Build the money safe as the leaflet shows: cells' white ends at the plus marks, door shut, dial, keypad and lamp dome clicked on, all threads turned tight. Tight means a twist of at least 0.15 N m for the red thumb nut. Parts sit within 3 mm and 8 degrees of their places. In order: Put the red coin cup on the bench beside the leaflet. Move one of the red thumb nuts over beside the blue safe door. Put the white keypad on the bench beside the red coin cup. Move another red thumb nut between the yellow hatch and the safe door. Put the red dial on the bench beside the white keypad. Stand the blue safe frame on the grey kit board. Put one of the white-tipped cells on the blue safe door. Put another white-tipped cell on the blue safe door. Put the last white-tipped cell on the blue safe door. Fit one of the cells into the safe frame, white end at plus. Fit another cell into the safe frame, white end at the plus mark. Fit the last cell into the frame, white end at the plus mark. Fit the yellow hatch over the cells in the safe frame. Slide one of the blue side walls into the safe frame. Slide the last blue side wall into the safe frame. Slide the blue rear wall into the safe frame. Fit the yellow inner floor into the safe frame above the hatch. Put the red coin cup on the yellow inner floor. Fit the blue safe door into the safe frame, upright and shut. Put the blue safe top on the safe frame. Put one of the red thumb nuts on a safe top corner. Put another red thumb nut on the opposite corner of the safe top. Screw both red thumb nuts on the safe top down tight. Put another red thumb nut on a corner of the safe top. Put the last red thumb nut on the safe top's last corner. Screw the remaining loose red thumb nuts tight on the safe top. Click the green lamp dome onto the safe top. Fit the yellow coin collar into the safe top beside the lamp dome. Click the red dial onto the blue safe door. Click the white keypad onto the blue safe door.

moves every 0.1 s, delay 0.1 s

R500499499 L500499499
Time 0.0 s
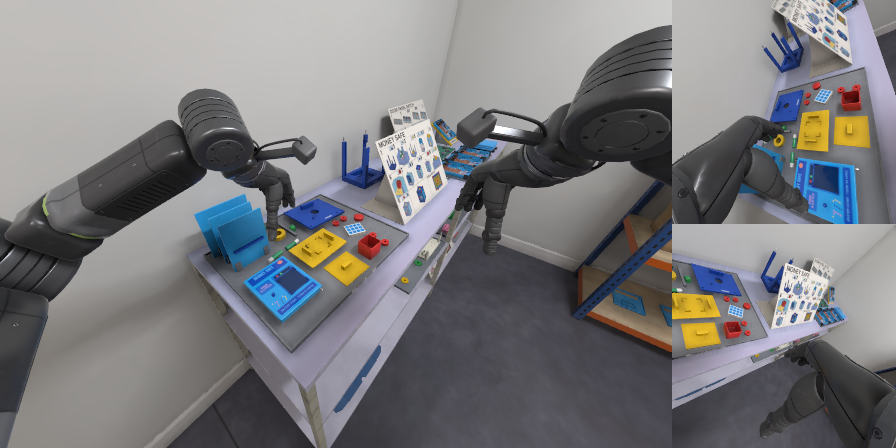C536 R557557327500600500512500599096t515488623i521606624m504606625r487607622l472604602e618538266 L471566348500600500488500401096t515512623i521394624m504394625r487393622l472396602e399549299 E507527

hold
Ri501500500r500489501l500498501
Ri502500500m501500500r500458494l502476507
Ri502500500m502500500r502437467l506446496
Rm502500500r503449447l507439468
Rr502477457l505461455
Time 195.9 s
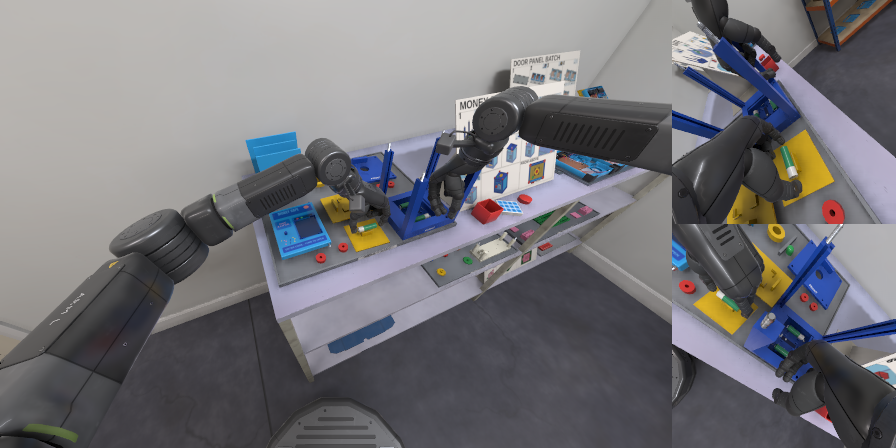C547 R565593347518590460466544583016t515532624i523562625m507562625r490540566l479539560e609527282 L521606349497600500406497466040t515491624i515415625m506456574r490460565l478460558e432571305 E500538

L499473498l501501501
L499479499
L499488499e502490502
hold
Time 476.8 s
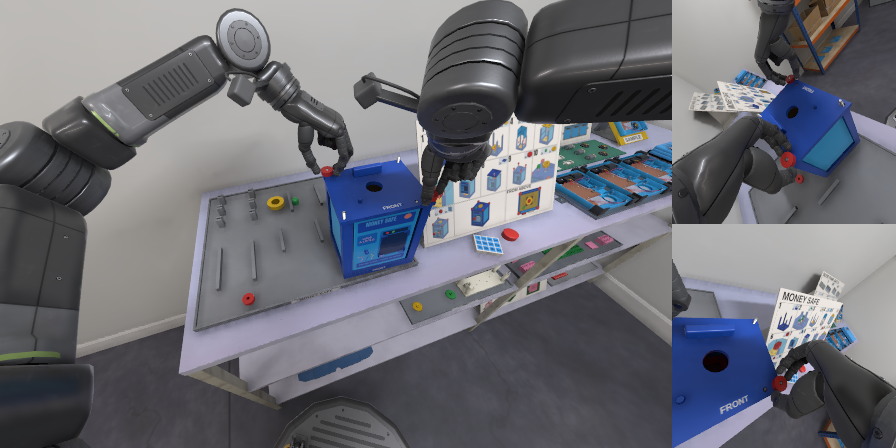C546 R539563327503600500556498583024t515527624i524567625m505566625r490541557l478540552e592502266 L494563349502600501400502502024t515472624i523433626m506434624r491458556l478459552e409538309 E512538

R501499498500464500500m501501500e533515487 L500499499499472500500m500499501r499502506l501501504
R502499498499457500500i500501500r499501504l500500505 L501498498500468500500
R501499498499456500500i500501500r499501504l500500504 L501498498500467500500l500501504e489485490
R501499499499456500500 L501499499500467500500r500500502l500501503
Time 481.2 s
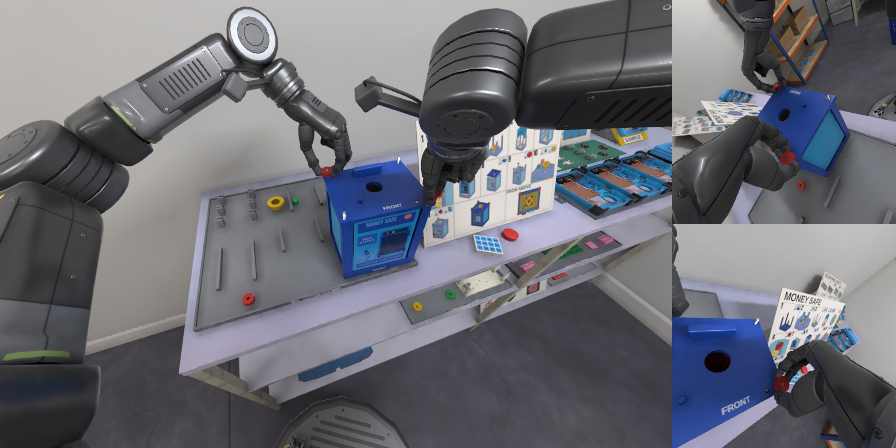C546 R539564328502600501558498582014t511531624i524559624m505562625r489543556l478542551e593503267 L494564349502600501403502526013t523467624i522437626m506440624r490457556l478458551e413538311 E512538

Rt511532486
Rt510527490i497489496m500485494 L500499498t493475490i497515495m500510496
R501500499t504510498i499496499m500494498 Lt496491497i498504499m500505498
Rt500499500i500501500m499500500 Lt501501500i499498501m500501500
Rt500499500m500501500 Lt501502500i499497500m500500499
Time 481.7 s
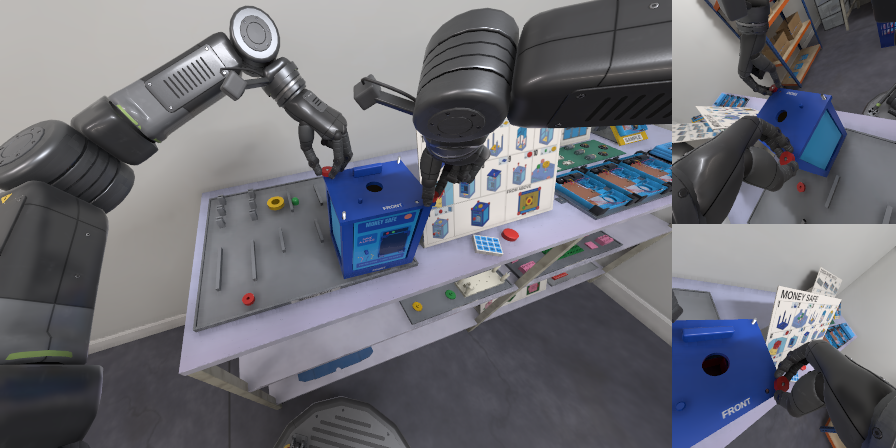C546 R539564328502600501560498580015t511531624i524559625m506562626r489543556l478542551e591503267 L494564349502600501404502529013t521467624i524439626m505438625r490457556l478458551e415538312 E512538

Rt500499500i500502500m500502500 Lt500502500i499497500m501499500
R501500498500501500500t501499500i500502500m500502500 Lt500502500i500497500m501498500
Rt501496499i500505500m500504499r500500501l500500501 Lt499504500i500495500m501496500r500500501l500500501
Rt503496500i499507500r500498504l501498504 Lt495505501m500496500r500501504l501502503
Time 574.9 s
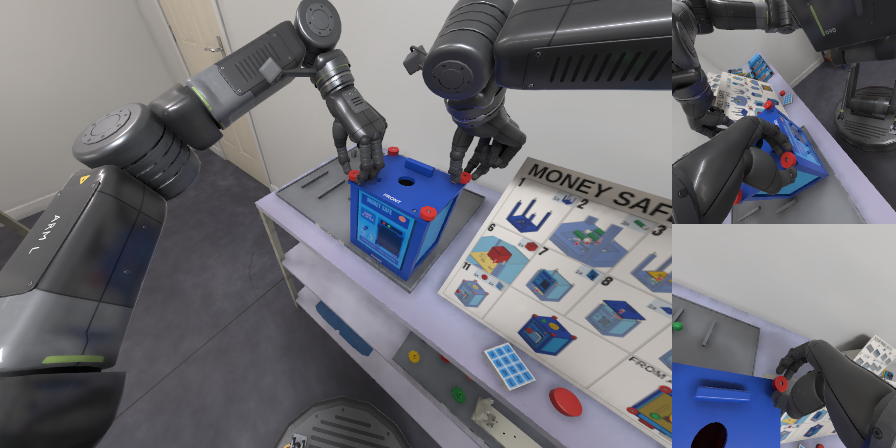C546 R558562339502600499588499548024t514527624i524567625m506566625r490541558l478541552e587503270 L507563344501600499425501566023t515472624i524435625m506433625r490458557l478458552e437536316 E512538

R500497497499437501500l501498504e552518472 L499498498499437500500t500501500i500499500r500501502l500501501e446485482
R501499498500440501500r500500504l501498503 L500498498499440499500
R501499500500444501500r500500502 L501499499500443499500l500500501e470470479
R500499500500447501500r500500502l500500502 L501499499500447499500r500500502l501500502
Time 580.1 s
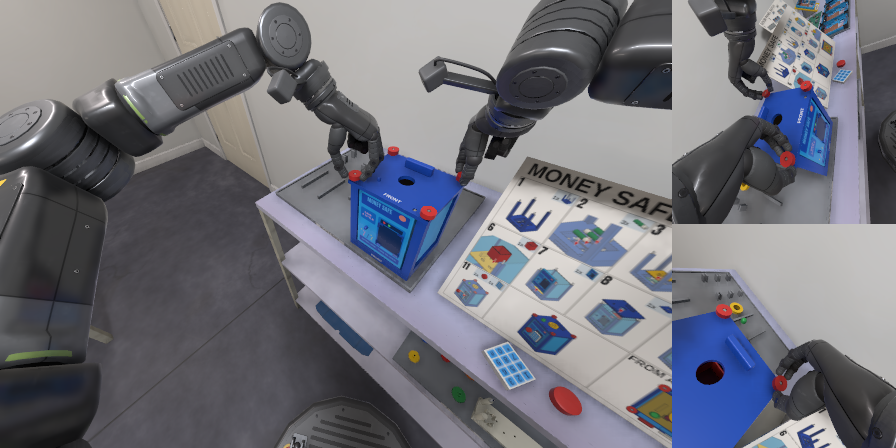C546 R557562339502600498533501595023t514528623i524565625m506566624r490541557l478542551e604509262 L507563344500600499400500498021t515471623i524436625m506434625r490458556l478458551e418533312 E512538

R500498499500447501500 L499498498500448500500
R501500499500448502500 L500498499500449500500e501463484
R501499500499449501500m500499500 L500499500500449500500
R500499500499449501500 L499499499500448500500
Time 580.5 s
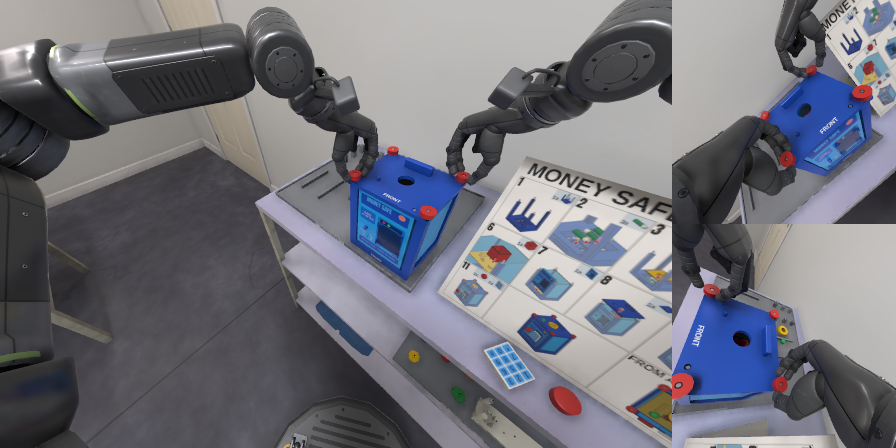C546 R557562339502600499464502593022t514528623i524565625m506566624r490541557l478542551e615520257 L507563344501600499425500434021t515471623i524436625m506434625r490458556l478458551e413520305 E512538

R500499499499448501500 L499499499500447500500e532465491
R500500499499444501500 L499499500499444500500
R499499499500440501500r500500501l500499501 L499498500499440500500e554469493
R499500500500437501500t501499501i500501500m500501501r500500502 L500499499499437501500i499502499
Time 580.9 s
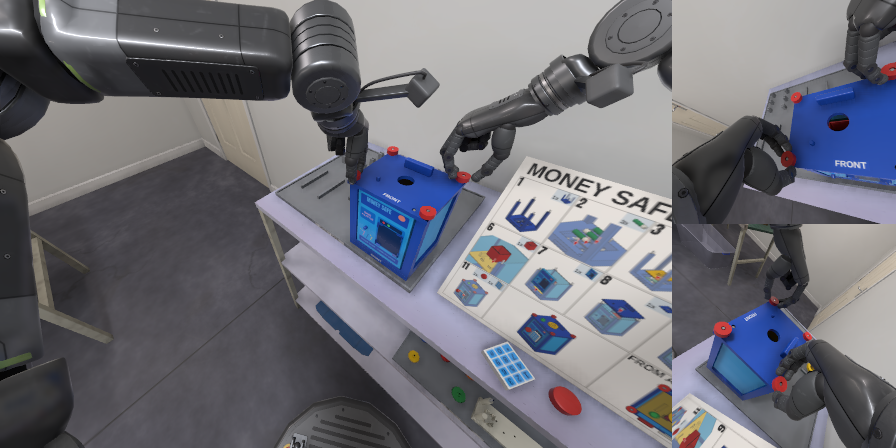C546 R558562339502600498411503546022t514528623i524565625m506565624r490541557l478542551e615530263 L507563344501600499487499401021t515471623i524435625m506434625r490458556l478458551e423507301 E512538

R498500500499436501500l500499501 L500499499500435501500i500501500
R498501499499451500500r500500502l500500501 L500500498500451501500e550494498
R498500499499475500500i500501500m500501500r500500502l501499505
L499499498499493500500
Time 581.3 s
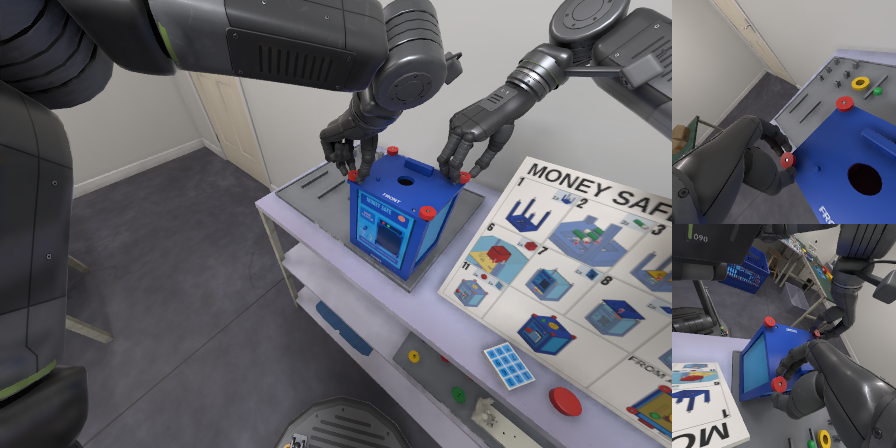C546 R557562339501600499403500475025t515526624i524566625m506566625r490541559l478541552e601535278 L507563344501600500556499417022t515472623i524436625m506434625r490458556l478458551e445500299 E512538

Rr500500502 Lt501499501
Rr500500502l500500502 L499499498500500500500
R499499499r500500502
Rr500500502 L499499499t500499500
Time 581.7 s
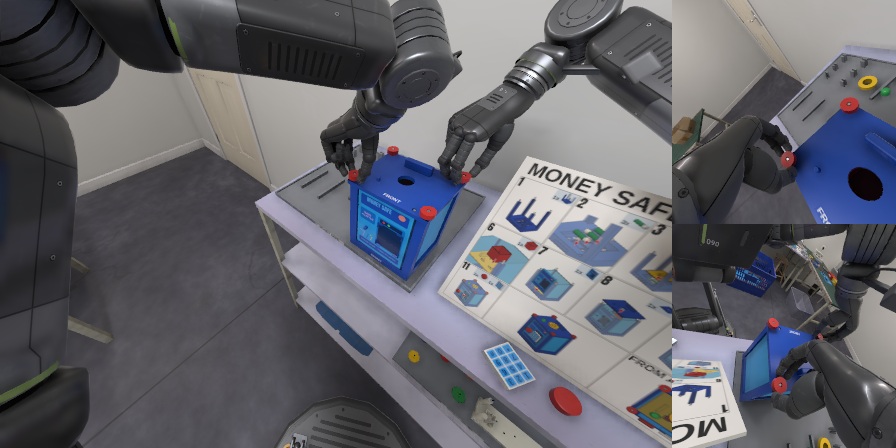C546 R557562339501600499404501473026t515526624i524566625m506567625r490541562l478540557e600535279 L507563343501600499558499419022t515472624i524436625m506434625r490458556l478458551e447500299 E512538

Lt500499499
Rr500499501 Li500500499
hold
R499498498
L498498499
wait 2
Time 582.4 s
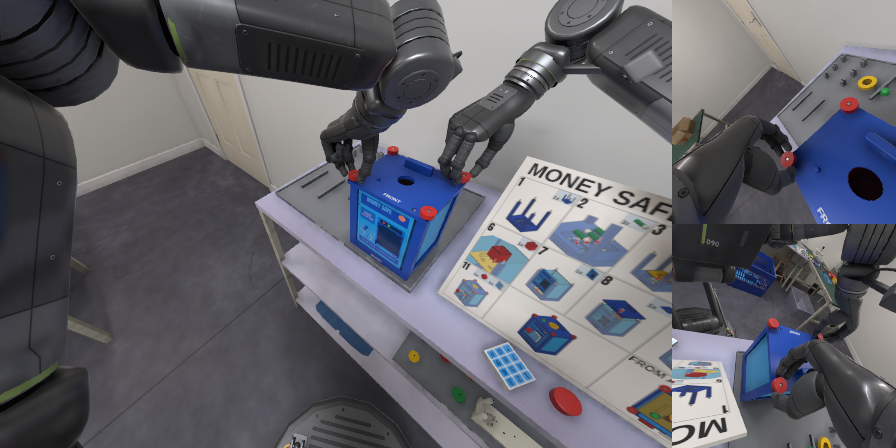C546 R557562338501600499404501473026t515526624i524566625m506567625r490540564l478540558e600535279 L507563343501600499558499419022t515472624i524436624m506434625r490458556l478458551e447500299 E512538

L499499499
Rt501500500i500498500m500496500r500500502l501499502 Lt500502500i500499501m501503500r500502510l501503508
R499499500i500497500m500495500 L499499500t500502501i500501502
R499499500501501500500 L499498500500501500500m500503500
Rt500502500i500501500m500499500 L499499500500502500500t500500501i500502500m500501500
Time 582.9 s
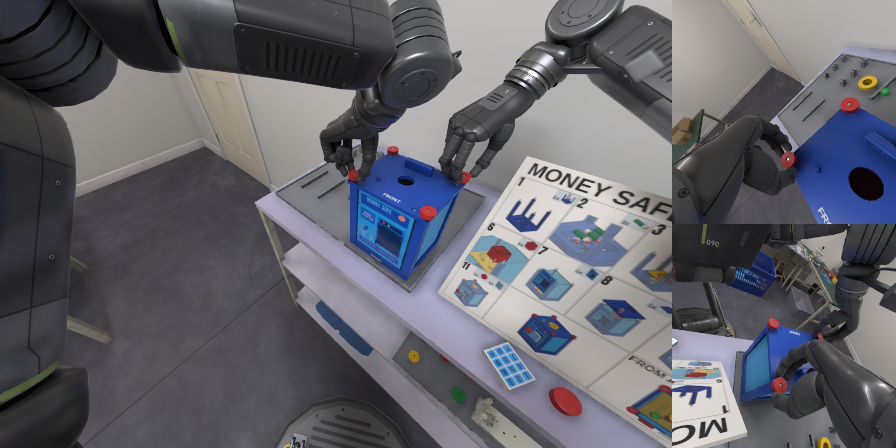C546 R557562338501600499404501473023t515526624i524564625m506563625r490540566l479539559e600535279 L507563344501600499558499419022t515473624i524435626m507437625r490460565l479461558e446500299 E512538

R500499499500508500500t501514497i499496499m500495498r500500499l500501499e507497493 L499499499500509500500t501482495i499508497m499509497r500499499l500499499
R499499499500529499500t502529490i498488496m499488494r500500497l500500498 L499499499500529499500t500496500i500502500m500501500r500499500l500500501
R499499499501550499500t504540481i497481493m499482490l501500497 L499499499500549499500t501492498i499504499m500502499l500499500e452508503
R498498498502561499500t504536483i498484494r500500497l501500497 L498499499501560499500t502478493i498512496m500508496r500500498l500500498
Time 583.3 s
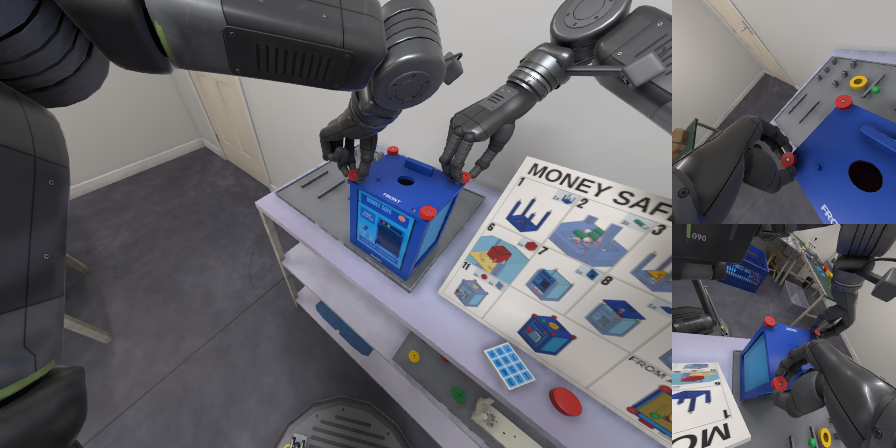C546 R557562339502600499400502497016t516531624i523561624m506562625r490540564l479539558e608534272 L507563344501600499537498407018t515471624i524437625m506439625r490459565l479461559e437501299 E512538

R499498499502562500500t503529488i498487496m499484493r500500497e532486461 L499499499501562499500t503468487i497517494m499513494r500500497l501500497
R498498499501558501500t503526490i498489497m498485494r500500497l500500498e519478467 L499499499501558499500t502473489i498515494m499512494l501500497
R499498499501554501500r500500497l500500498e509471473 L499499499501555499500t502475491i498516495m500511496r500500497l501499498
R499499499501552500500t503525490i498490496m499487494r500500497l500500498 L499499499501552499500t502478492i498514495m501510496l501499498
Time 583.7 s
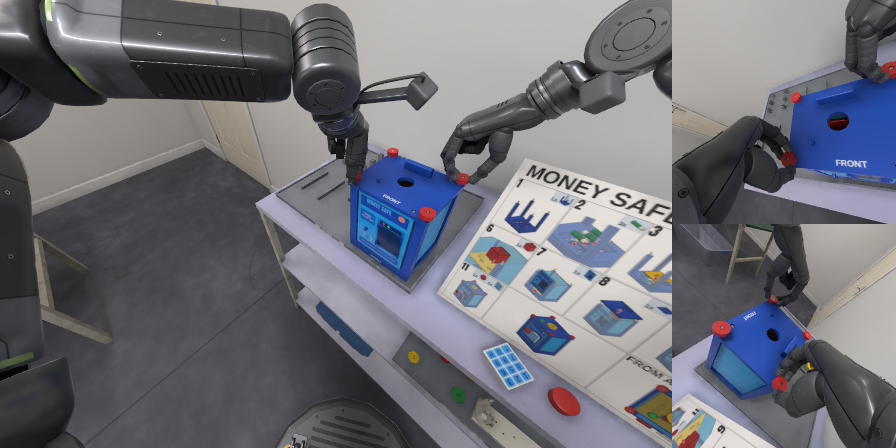C546 R558563339502600499423503563016t515531624i523561625m507562625r490540561l479539555e616530262 L507564344500600499467499406015t515468624i523437625m505440624r490460563l479461556e421508302 E512538

R499499499501551499500t502521493i499492497m500489496l500501498 L499498499500551499500t502481493i498512496m500509496r500500497l500500498
R499499499501552499500t502515495i499495498m500492497r500501498l500501498e484469498 L499499499500551499500t501487496i499509497m500506497r500500497l500500498
R499499499501552500500t502513496m500492497 L499499499500552499500t501491497i499507498m500504498l500500498
R499499499501553499500t502512497i499496499m499493497l500501499 L499499499500552499500t500493498i499506498m500503499r500499497l500499498
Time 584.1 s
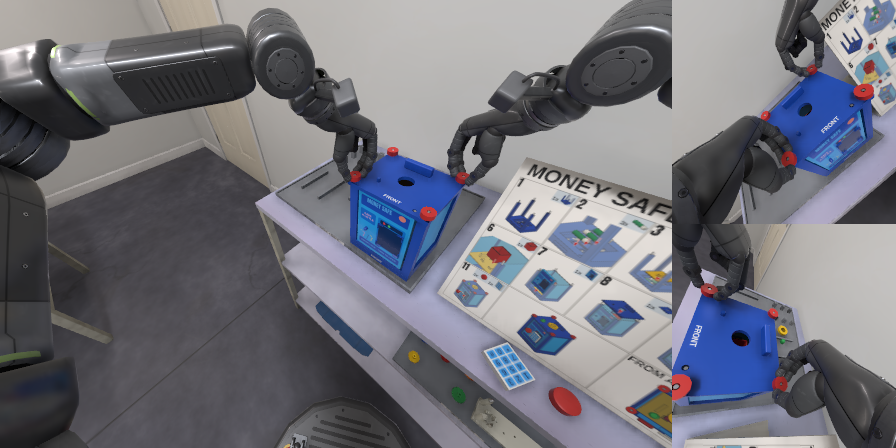C546 R557562339501600499481502598016t515531624i523561625m507562625r491540558l479540553e615518257 L507563344500600499414500448015t515469624i524437625m506440625r490460560l479460554e412522305 E512538

R500499499501555499500t502514496i499494498m499490496r499501499l500501499e462470518 L499499499500555499500t500494498l500499498
R500499498500559499500t502519493i499492497m499488494 L499499499500559499500t500490497i498509497m500505498
R500499498500563499500t502522492i499490496m500487494r499501499l500501499e446477528 L499499499501562499500t501484495i498512496m500508496r500499499l500499499
R500499499500565499500t501516495i499493498m500490496r500502499e442484530 L499499499501564499500t501482494i498514496m500509496
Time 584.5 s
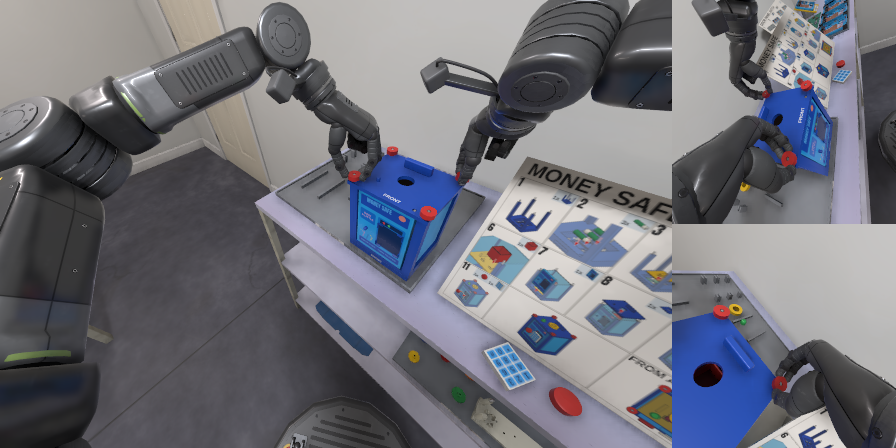C546 R557562339501600499551500586016t516531624i523562625m506562625r490541557l478541551e602506262 L507563344501600499402501519017t515469624i524436625m506439625r490459557l478459551e420534313 E512538

R500499498501555498500t500509498i499497499m500495498r500501500e448489525 L499498499501555499500t501490497i499508498m500505498
R499498498500531499500t500501500i499500500m499500500r500499500l500499500 L498498498500532500500t501500500i500501500m500501500r500501500l500501500
R499498498500511499500t500499500i500501500m499501500 L498498498t500502500i500499500m500499500
Rt500499500i500502500m500501500 L498498498501502501500t500502500i500498500m500498500
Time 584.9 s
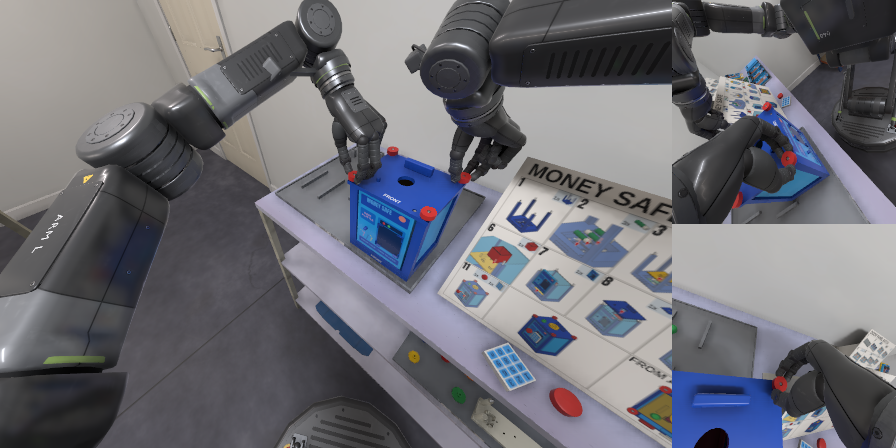C546 R557562338501600499594499533018t516530624i523562625m506563625r490542556l478542551e584501270 L507563344502600498436503577017t515469624i524436626m506438625r490458556l478458551e439536316 E512538

Rt500499500i500502500m500502500 Lt500502500i500498500m500498500
Lt500502500m500498500
Ri500501500 Li500498500
Lm500500499
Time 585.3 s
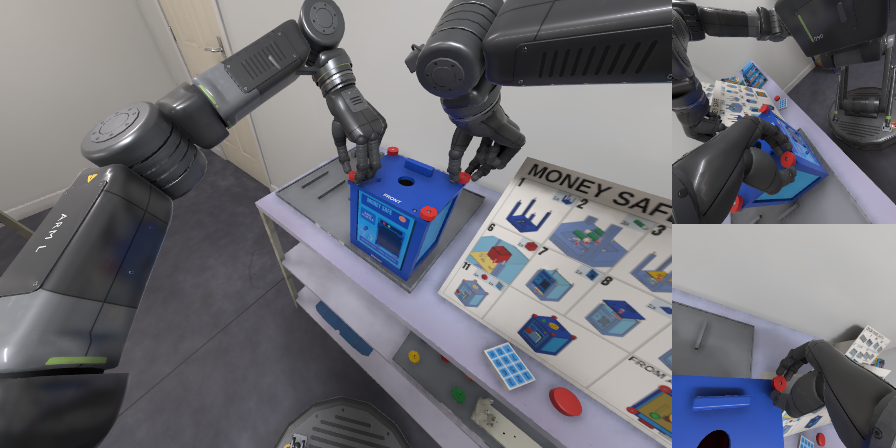C546 R558562339502600499595499532022t516528624i523565625m506565625r490541556l478541551e583502271 L507563344501600499438502578023t515472624i524433626m506435625r490459557l478459551e440536317 E512538

R500499499500489500500 L500499499500489500500
R500499499500466501500m500501500r500500501l501500501 L500499499500466501500e464499495
R500498498499446501500r500500502e546506475 L499499499500445501500
R500497497499436501500m500501500l501500501 L499498498499436500500
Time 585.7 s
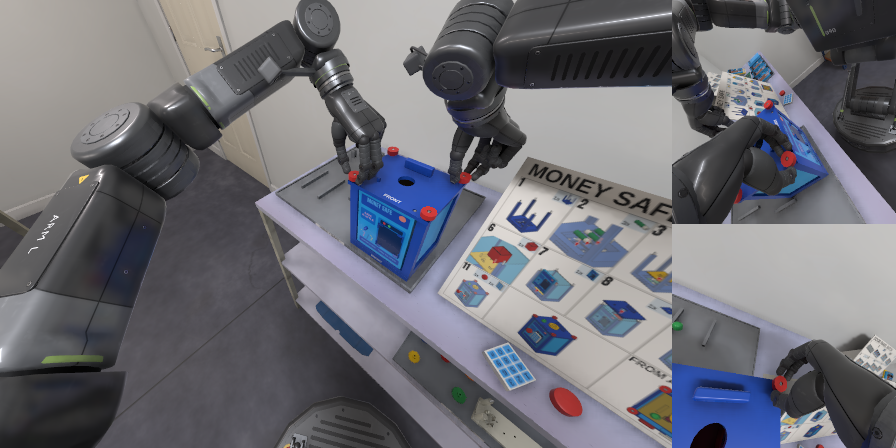C546 R558562339502600499588499548023t516528624i523565625m506565625r490541556l478541551e588502268 L507563344501600499425501566024t515472624i524432626m506435625r490459557l478459551e434536316 E512538

R499497498500436501500t500499500m500501500r500500502l500500502e552522473 L499498498499436499500m500501500e450483481
R500499499500441501500 L500498499500441499500
R500500500500445501500r500500502 L500498499500445500500e477467479
R500499499500448501500l500500501 L500498499500448500500m500501500
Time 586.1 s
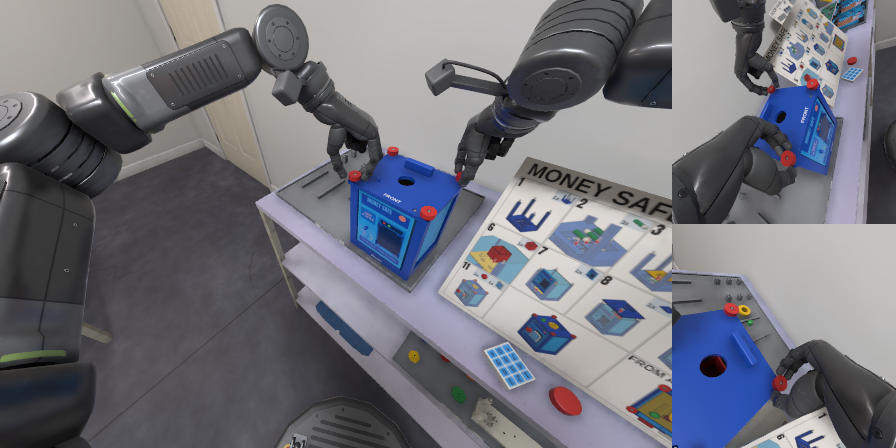C546 R557562339502600498524501597024t516527624i523566625m506567625r490541559l478541553e607509259 L507563344500600499401500489024t515473624i524432626m506434625r490459557l478459551e415529310 E512538

R501499499500449501500 L500499499500449500500e501460482
R500498500500448501500i500501500r500500502l501499503e517540507 L500499499500448500500
R500498500500447501500t499500500r500498503l501498503 L500498499500447500500m500498500r500501502l500500501
R501500500499446501500r500498503l501499504 L500499499500446500500r500500505l501501505
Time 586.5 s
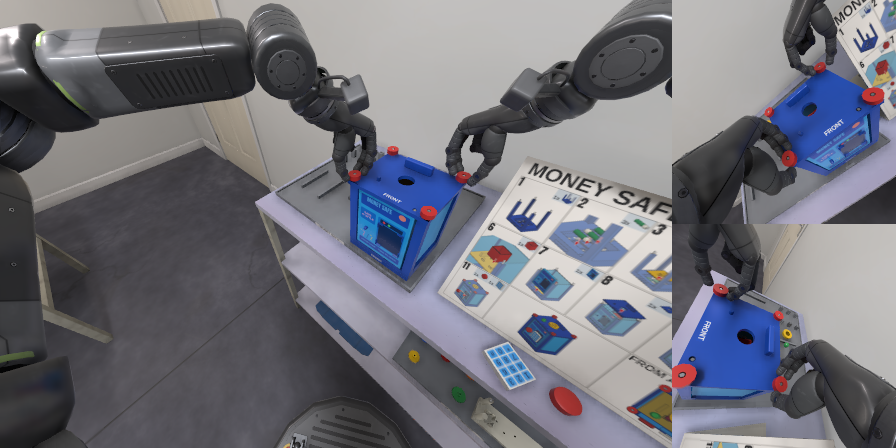C546 R557562339502600499456502590024t516527624i523566625m506567625r490541561l478540555e616522257 L507563344500600499431499428024t515473624i524432626m506435625r490459557l478459551e414515303 E512538

R501499500499443501500t499499500r500499503 L500499500500443500500t500501500r500500505e545467492
R499499499499440501500r500501503 L500499500500439501500r500500503
R499499499500436501500r500501501l500500501 L500499499499436501500r500500502l500500502e564476494
R499501499499437501500r500501501 L500500498499437501500r500500502l500500502
